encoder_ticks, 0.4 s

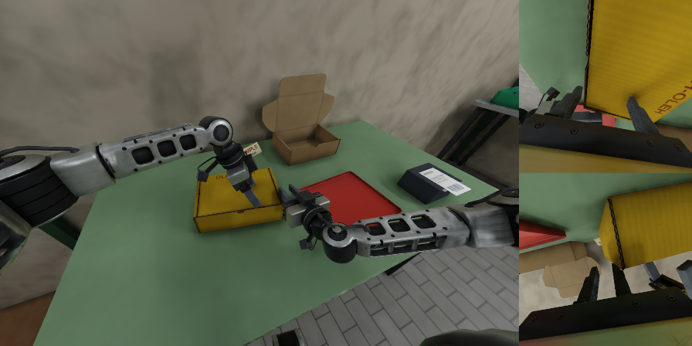R joints 54 59 -100 128 -36 -65 105, 455 -172 871, 96 17 -23, -18 98 1, 24. L joints 81 11 -88 76 97 -72 -28, 458 -71 881, -10 -37 -92, 99 -3 -10, 80. Torso joints 372. Base. Head -12 41. Camera 121 -17 1253, 74 -16 -66, -21 -98 0
2658,2721,913,3505,1642,1311,3242,24,2973,2173,1052,2918,3149,1233,1733,80,372,0,0,2048,1912,2517

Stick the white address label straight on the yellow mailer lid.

2703,2890,922,3607,1711,1371,3115,24,3030,2217,1078,2929,3165,1154,1719,80,372,0,0,2048,1911,2518
